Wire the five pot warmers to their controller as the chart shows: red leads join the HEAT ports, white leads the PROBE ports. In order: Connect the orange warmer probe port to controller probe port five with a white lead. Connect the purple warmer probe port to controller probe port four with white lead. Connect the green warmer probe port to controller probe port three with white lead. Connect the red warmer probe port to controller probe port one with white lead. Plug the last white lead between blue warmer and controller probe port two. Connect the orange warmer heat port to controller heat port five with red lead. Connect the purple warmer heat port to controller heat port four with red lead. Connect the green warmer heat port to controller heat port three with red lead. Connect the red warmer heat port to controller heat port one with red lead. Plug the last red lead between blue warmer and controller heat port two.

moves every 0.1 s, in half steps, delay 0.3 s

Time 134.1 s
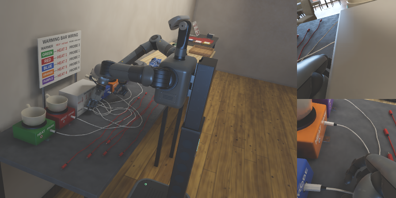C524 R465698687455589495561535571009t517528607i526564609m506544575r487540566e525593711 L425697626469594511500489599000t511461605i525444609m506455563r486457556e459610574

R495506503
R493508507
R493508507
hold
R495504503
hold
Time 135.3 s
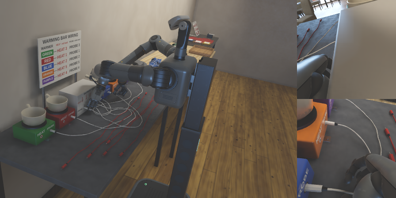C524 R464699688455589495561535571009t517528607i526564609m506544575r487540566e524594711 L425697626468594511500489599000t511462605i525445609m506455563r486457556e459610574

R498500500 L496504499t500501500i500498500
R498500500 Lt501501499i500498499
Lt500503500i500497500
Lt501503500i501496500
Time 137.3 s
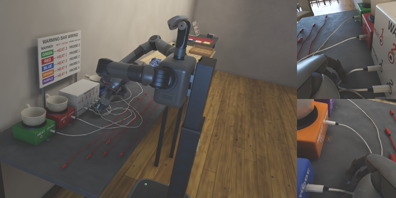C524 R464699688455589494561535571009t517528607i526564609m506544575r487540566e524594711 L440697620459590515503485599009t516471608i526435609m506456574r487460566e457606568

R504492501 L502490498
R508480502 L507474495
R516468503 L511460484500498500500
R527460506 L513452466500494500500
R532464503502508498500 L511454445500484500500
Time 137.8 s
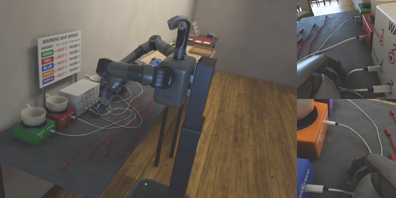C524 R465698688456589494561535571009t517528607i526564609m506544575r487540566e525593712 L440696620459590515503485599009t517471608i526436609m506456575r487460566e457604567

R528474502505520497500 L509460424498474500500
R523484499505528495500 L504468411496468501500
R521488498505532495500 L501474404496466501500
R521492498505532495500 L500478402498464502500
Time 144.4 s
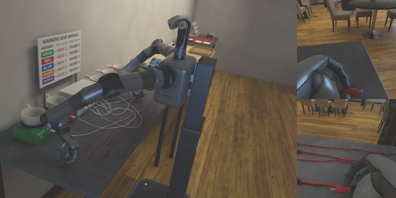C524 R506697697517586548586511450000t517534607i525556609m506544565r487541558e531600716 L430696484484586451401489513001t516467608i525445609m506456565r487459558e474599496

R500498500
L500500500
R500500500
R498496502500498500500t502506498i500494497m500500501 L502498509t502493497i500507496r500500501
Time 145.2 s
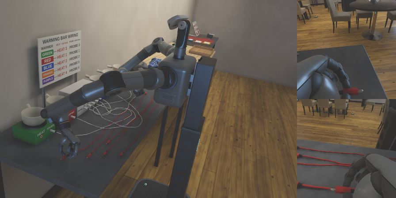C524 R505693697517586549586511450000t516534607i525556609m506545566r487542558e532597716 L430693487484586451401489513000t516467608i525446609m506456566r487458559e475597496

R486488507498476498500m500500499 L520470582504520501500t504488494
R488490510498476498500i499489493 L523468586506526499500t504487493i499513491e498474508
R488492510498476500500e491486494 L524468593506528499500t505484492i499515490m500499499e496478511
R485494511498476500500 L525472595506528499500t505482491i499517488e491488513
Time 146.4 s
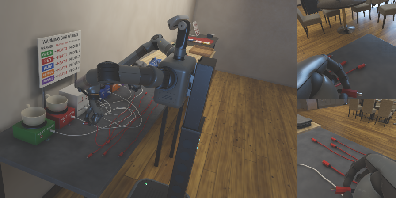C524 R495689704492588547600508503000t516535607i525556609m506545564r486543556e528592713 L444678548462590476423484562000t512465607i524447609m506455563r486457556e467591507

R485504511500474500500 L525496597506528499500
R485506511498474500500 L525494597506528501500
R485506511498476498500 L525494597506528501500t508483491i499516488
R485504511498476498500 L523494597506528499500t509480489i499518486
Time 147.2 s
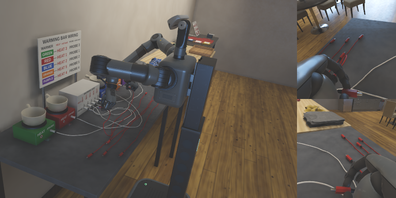C524 R488692708477589538592507540000t516535607i525556609m506545564r486543556e528590713 L454676592458591502456478587000t513466607i525446609m506455563r486457556e455593538

R486506509498474500500 L525494597508528502500t506487494
R486506509498474500500 L523494597506528501500t505486493m500500501
R484508509498476500500 L521494596506530499500
R484508509498476500500 L513500597508528500500t505484492i499515490
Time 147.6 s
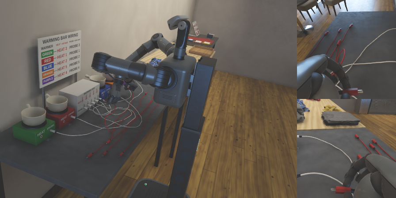C524 R484693710471590533584507554000t516535607i525556609m506545564r486543556e529590713 L459676612459590514473474593000t516467608i525446610m506455562r486457556e455594555

R486508509500476498500 L501506594508528500500t506482490i499517487
R484508509500476500500 L485514583506524501500t507479488i499519485
R484508507498476500500 L466520567504514501500t507477486i499520483
R484508507498478500500 L456524546502506500500t507475485i498522482
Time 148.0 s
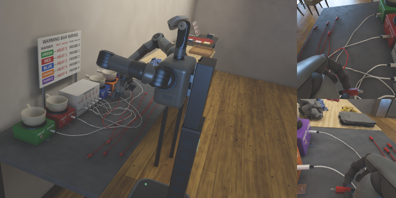C524 R480695712466591525571507570000t516535607i525556609m506545564r486543556e530590714 L461676636465589527495469595000t516466608i525446610m506455563r486457556e458595571

R482510507500482500500 L453524529
R484510507500490500500 L460520516502502500500
R487508505 L470516508
R489504502t505512494 L481510504t509478487i499521483
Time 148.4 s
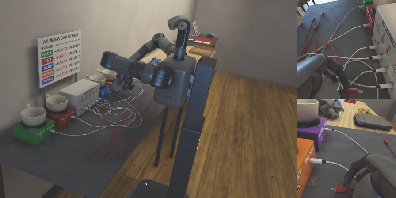C524 R477698714463591519559508580000t516535607i525556609m506545564r486543556e531590714 L452681646466589529500469595000t514465607i525446609m506455563r486457556e461599579

Lt508482490i499517487m500500499
R500500500 Lt507486493i499514490m500500498r500499499
Lt507489494i499512492m500500499
hold
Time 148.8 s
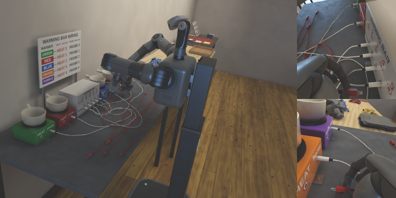C524 R475698714463591518559508580000t516535607i525556609m506545564r486543556e529591713 L449683647466589530500468595000t514465607i525446609m506455563r486457556e461601579

Lm500500501r500500501
hold
hold
R487500505499502496500 L487498505497494493500
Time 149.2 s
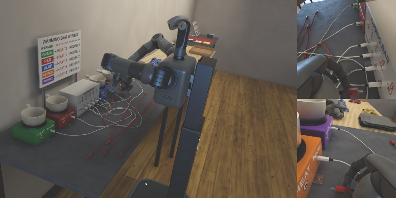C524 R475699714463591518559508580000t516535607i525556609m506545564r486543556e529591714 L449683647466589530500468595000t516467608i525446610m506455562r486456556e461601579

R471500512498504491500e478504489 L473496511495488485500
R463502513496504491500e472508486 L464496515493486482500
R462502515497502493500 L463498513493486484500
R471500512499502496500t505514493i499487492 L473498511496492489500t505486493i499513491r500501500
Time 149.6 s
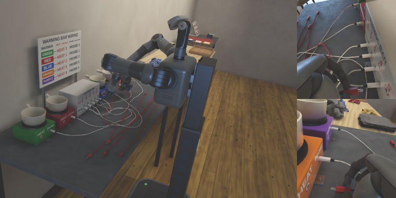C524 R472699716466592518561507579000t516535607i525556609m506545564r486543556e527591712 L446682648470591527494470595000t517467608i525446610m506455563r486456556e462603581

R480498508 L482498509t505486494i499512492
R491498502t504512494i499489493 L491498502t504487494
hold
Lt505487494
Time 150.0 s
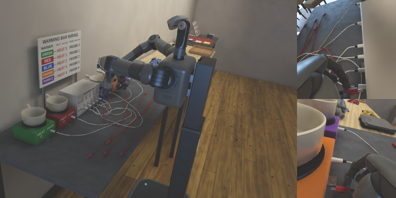C524 R465699718470594517562506578000t516535607i525556609m506545564r486543556e523593710 L440682650476595522486474596000t517467608i525446610m506455563r486457556e465606585

hold
hold
hold
hold
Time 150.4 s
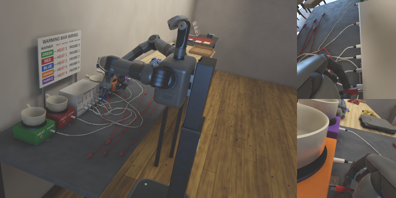C524 R465699718469594518562506578000t516535607i525556609m506545564r486543556e523593710 L439682650476594522486474596000t517467608i525446610m506455563r486457556e464605585

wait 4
R498500502500498500500 L502500500502506502500
R496498501 L502500498504514503500
R496498501 L502500498504518503500
R494500501498500498500 L500500498502516502500t504486493i499513491
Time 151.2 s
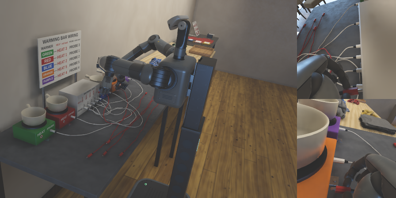C524 R465699718469594517562506578000t516535607i525556609m506545564r486543556e523593710 L439682650476594522487474596000t517467608i525446610m506455563r486457556e464605585

R493500503 Lt504487494i499512492
R491500504500500500500 L502500500500502500500
R489500502t505513494i499488493
R485500501t506515492i499486491
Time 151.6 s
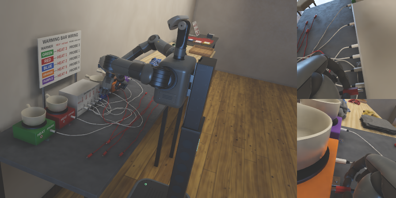C524 R464699719470594517562506578000t516535607i525556609m506545564r486543556e523594710 L440682650477593527498472596000t516467608i525446610m506455563r486457556e463604582

Rt506518490i499484489 L498502500
Rt506520489i498482487
Rt507522487i499480485
R490500500t507523485i498478483
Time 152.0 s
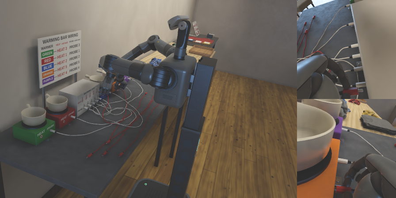C524 R463699719470594517562505578000t516535607i525556609m506545564r486543556e522594710 L440682650477593527499472596000t516467608i525446610m506455563r486457556e463604582

R490498500 L498500500
hold
Rt508523486
L496502499
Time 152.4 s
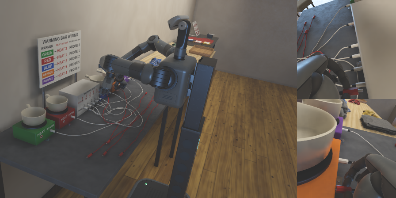C524 R463699719470594517562505578000t515536607i525556609m506545564r486543556e522594710 L440682650477593527499472596000t516467608i525446610m506455563r486457556e463604582

R492500500 L494502501
hold
hold
hold
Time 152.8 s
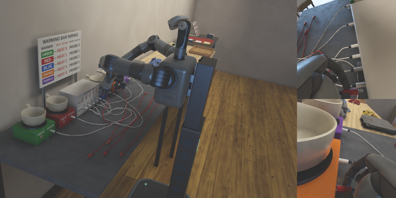C524 R463699719470594517562505578000t515536607i525556609m506545564r486543556e522594710 L440682650477593527499472596000t516467608i525446610m506455563r486457556e463604582

R485498501 L494502501
R481498502 L491502502
R477498503 L489502502
R475500503 L489502502
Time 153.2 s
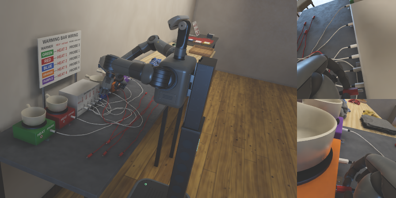C524 R463699719470594517562505578000t515536607i525556609m506545564r486543556e521594710 L439682650477593527499472596000t516467608i525446610m506455563r486457556e463604583

R477500501 L489502502
L489502504502500500500
L486502507
L484500509500500500500t505486494i499513491
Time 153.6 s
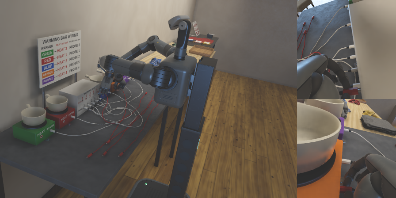C524 R461699719471594517562505578000t515537607i525556609m506545564r486543556e521595709 L438682651477593527499472596000t516467608i525446610m506455563r486457556e463604583

Lt505484492i499515489
Lt505482491i499518487
Lt506480489i499520485
Lt506478487i498521482
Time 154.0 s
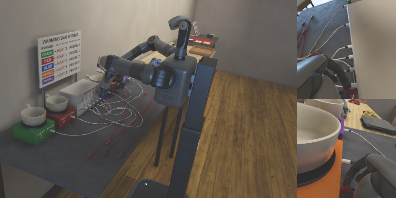C524 R461699719470594517562505578000t515537607i525556609m506545564r486543556e521595709 L437682651477593527499472596000t516466608i525445610m506455563r486457556e464604584

R483500503 L487502503t507476485i499523480
R491500502 L485502505
R500498500t508519489i499480486 L480502506
R502500500t503509496i499491495 L476502507t507477486i498523481
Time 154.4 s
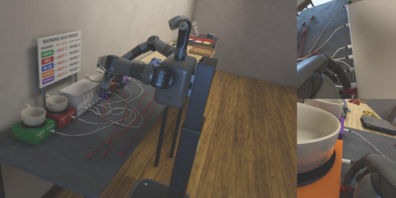C524 R461699719470594517562505578000t515537607i525556609m506545564r486543556e521595709 L437682651476593527499472596000t516466607i525445610m506455563r486457556e464605584

R500500500t499500500i500500499 L476500507
R500500500t499499500i500501500 L482500507
Rt499498499i500501499 L482500507
Rt500498499i500502499
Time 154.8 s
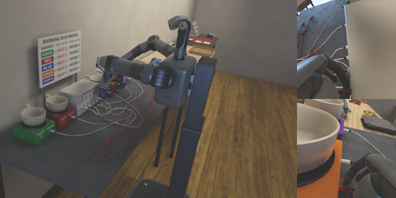C524 R462698719470594517562506579000t515536608i525557610m506545564r486543556e521594710 L435682652477593527498472596000t514465607i525445610m506455563r486457556e464605585

R499504504t500498499
R506504501500500500500i500502500
R515504495502498502500t501499500i500502500m500499502r500499502
R526504491501498504500t501500500
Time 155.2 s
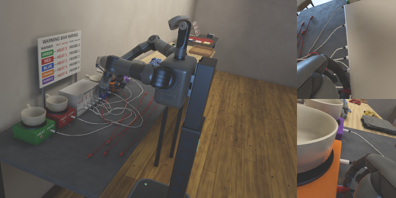C524 R462698719470594517561506579002t514533607i525559609m506545564r486543556e522594710 L435682652477593527498472596000t514465607i525445610m506455563r486457556e465605585

R533504488501498506500t501499501i500502500m500500506r500499505 Lt507478487i498523482
R535504489503498507500t501496501i500503500m500500506r500498506
R531504488503498505500t501496501m500500506r500499506 L485500505
R524502491502498502500t501497500i500502500m500500505r500499505
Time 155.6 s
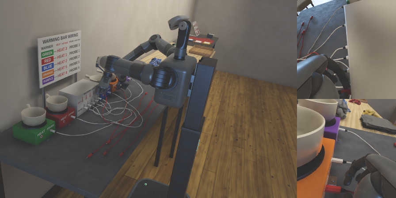C524 R469698717466592517560507580004t515532607i525561609m506544567r487542559e526592712 L435682652477593527498472596000t514464607i525445610m506455563r486457556e465605585

R518502493500498502500t501499500
R509504498m500500502
R502504500m500500501
hold
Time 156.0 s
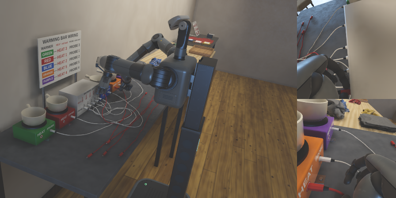C524 R475698714463591518559508581009t517528607i526564609m506544574r487540566e529590713 L435682652477593527498472596000t513464607i525445610m506455563r486457556e464605585

hold
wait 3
R493506503
R493506505
hold
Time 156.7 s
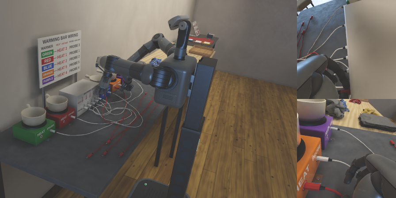C524 R475698714463591518559508581009t517528608i526564609m506544575r487540566e529590714 L435682652477593527498472596000t513464607i525445610m506455563r486457556e464605585

hold
hold
L489502502
L493504496t506483491i498518487
L495504497t502494497i499507496
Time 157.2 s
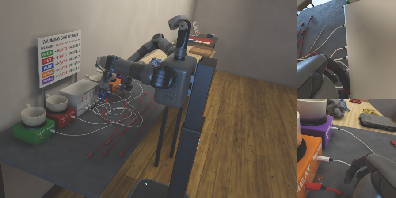C524 R475699715463591518559508581009t517528608i526564609m506544575r487540566e529591713 L435682652477593527498472596000t513464607i525445610m506455563r486457556e464605585

Lt500501500i500499500
hold
Lt501502500i500498500
Lt501502500i500498500
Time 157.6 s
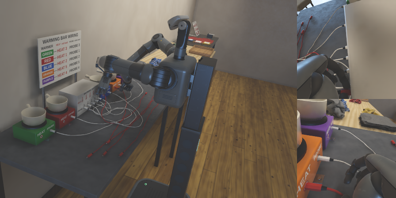C524 R475699715463591518559508581009t517528608i526564609m506544575r487540566e529591713 L435683651476593528499471596000t512465607i525445609m506455563r486457556e464605584

Lt501503500i500496500
Lt501503500
Li500498500
hold
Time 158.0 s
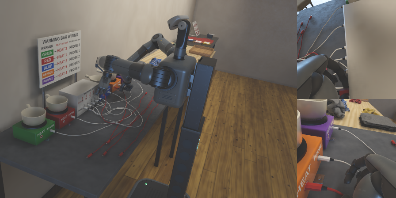C524 R474699715463591518559508581009t517528608i526564609m506544575r487540566e529591713 L434683652476593527499471596004t513469607i525441610m506455563r486457556e464605584

L502500500
L511500496502500502500t501499500i500499500m500501503r500501503
L524500491501500506500t502497501m500502507r500502506
L533500486502498509500t503498501m500502507r500503507
L542500486504498509500t502502500i500497499m500501507r500501506
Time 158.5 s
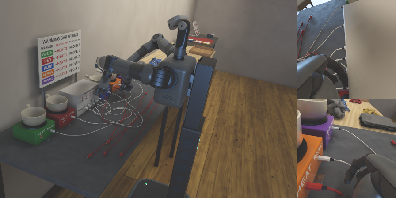C524 R474699715463591518559508581009t517528608i526564609m506544575r487540566e529591713 L435683651476593528499471596006t513470607i525440610m506455563r486457556e463605583

L542500486502498509500t502503500i500497499m500500505r500500504
L537500487503498507500m500499504r500500503
L530498492503498505500
L522498494501498504500r500500501
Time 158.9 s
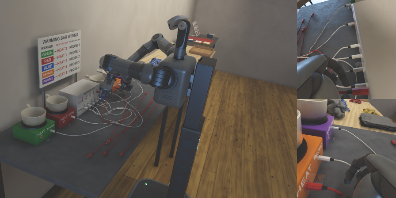C524 R474699715463591518559508581009t517528608i526564609m506544575r487540566e529591713 L442683649470591530500469595006t516470607i525438609m506457572r487460564e462602580

L513500497
hold
hold
hold
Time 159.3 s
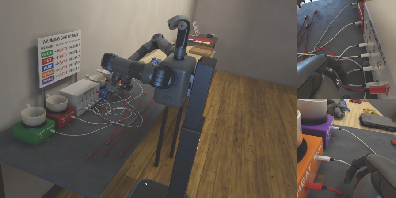C524 R474699715463591518559508581009t517528608i526564609m506544575r487540566e529591713 L448683647465589531500467595009t517471607i525436609m506456574r487460566e461601579

hold
hold
L504498499
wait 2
L500500500
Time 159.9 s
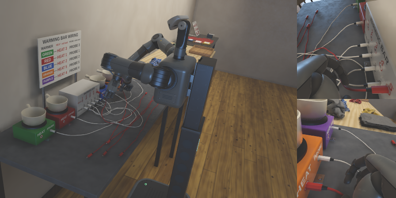C524 R474699715463591518559508581009t517528608i526564609m506544575r487540566e529591713 L449683647466589530500468595009t517471607i525436609m506456574r487460567e461601579

hold
R500498498 L500498500
R504486499 L503484495
R509474498 L507470487
R521464496e524472505 L510460471500496500500
R529460496500502500500 L512458453498492500500
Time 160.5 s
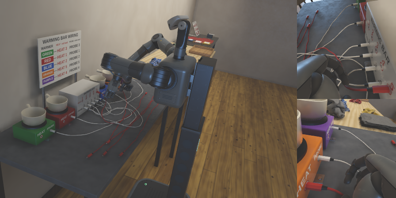C524 R475699715463591518558508581009t517528608i526564609m506544575r487540566e530590714 L449682647466589530500468595009t517471607i525436609m506456574r487460567e461600579

R531468498502514500500 L510464431496482501500
R529480500502524500500 L511474415494470501500
R524486501502530500500 L509484406492464498500
R524490501502532500500 L508494404490464498500
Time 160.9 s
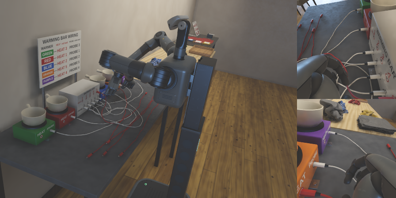C524 R479691714463591519560508579009t517528608i526564609m506544575r487540566e535585715 L451674639464589528496468595009t517471607i525436609m506456574r487460567e458594570

R524492501502532500500 L506500401490464498500
R526494501502532502500 L504502401492464498500
R528494502504532503500 L504506401492464500500
R528496502504532501500 L502510400490464500500
